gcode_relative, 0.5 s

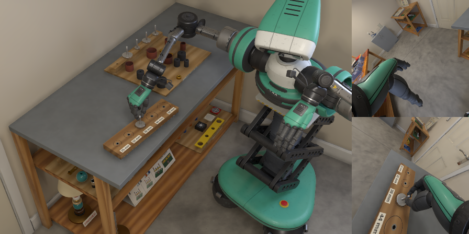R 584 -363 84, 4 -1 -100, 100 -1 4, 0, tips 15 36 124, 17 58 125, 7 45 63, -10 43 56, -22 42 51. L 441 250 308, 0 0 -100, -100 0 0, 96, tips 15 12 123, 21 -106 124, 4 -106 125, -13 -107 122, -28 -104 102. Base. Camera 1440 750 1337, -52 -54 -67, -73 69 1

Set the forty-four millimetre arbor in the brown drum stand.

T1 G91 G1 X-28.2 Y-30.1 Z42.5 A0.0 B-0.1 C-1.5 S11.1
T1 M100 (thumb) -0.1 -6.5 0.0
T1 M100 (index) -1.5 6.5 0.0
T1 M100 (middle) 0.1 -1.2 8.6
T1 M100 (ring) 0.4 -1.3 4.7
T1 M100 (little) 0.4 -1.8 4.8
